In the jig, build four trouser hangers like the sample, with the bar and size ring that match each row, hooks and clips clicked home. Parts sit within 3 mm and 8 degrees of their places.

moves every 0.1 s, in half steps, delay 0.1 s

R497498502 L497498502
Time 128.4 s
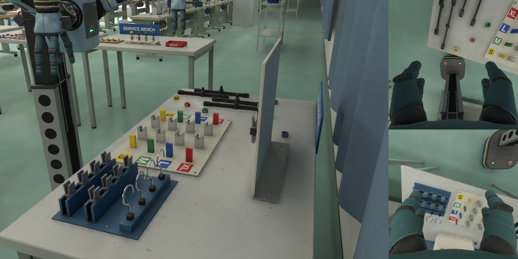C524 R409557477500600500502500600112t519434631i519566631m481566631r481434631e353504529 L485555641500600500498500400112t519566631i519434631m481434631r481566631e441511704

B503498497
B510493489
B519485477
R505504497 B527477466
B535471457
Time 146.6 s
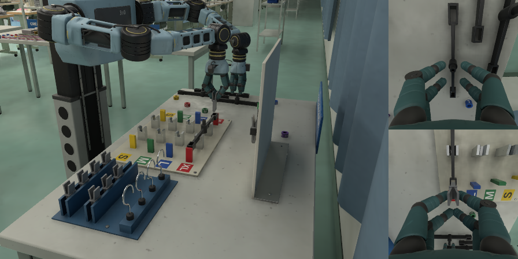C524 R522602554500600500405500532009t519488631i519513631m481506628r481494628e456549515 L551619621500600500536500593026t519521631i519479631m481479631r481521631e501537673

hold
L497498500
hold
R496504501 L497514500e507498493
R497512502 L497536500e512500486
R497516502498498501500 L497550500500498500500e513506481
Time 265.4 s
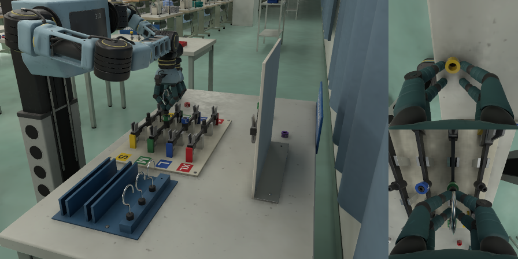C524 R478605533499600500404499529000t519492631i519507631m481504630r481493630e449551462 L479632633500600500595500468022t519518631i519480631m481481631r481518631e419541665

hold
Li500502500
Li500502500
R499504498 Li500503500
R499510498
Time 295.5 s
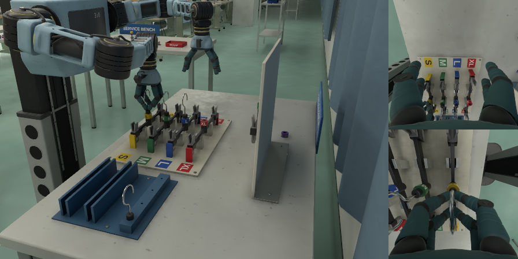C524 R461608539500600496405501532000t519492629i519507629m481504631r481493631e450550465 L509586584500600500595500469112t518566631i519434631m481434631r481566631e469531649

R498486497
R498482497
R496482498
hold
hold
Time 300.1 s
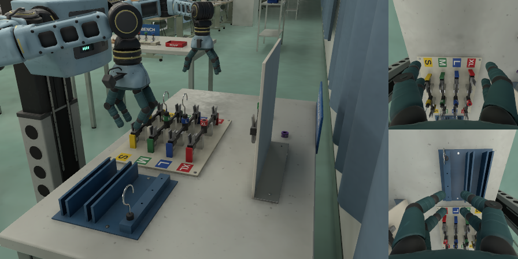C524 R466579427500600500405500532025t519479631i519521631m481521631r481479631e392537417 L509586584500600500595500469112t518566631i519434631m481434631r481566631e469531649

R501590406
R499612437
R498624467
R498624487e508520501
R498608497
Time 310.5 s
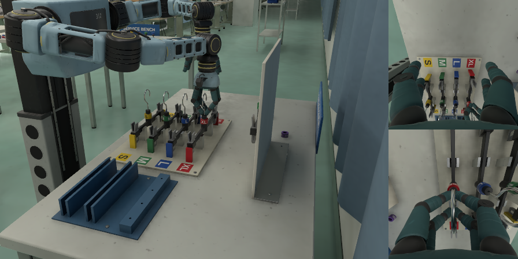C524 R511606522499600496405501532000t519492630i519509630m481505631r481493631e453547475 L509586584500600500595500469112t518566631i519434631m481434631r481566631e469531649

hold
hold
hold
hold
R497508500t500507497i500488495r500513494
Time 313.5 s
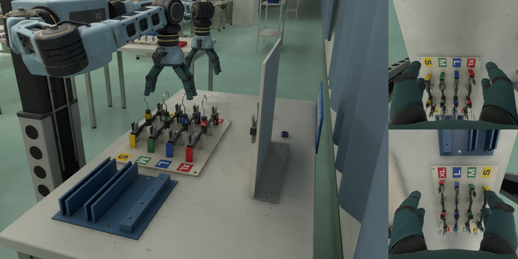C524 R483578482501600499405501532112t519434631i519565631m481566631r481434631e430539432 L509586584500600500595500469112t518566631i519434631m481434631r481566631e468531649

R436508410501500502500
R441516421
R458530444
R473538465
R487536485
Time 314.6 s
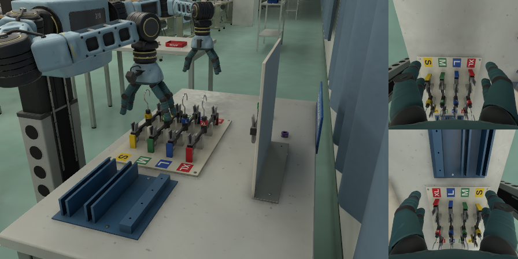C524 R470585464500600499405500532112t519434631i519566631m481566631r481434631e409542420 L509586584500600500595500469112t518566631i519434631m481434631r481566631e469531649

hold
R498500501
R500500503
hold
hold
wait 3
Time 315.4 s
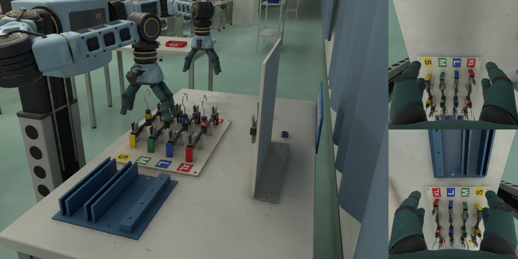C524 R470586465500600499405500532112t519434631i519566631m481566631r481434631e409542420 L509586584500600500595500469112t518566631i519434631m481434631r481566631e469531649

hold
hold
hold
hold
hold
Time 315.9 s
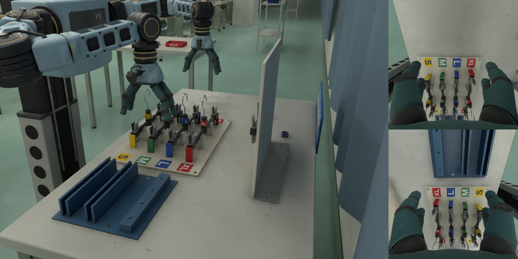C524 R470586465500600499405500532112t519434631i519566631m481566631r481434631e409542420 L509586584500600500595500469112t518566631i519434631m481434631r481566631e469531649

done
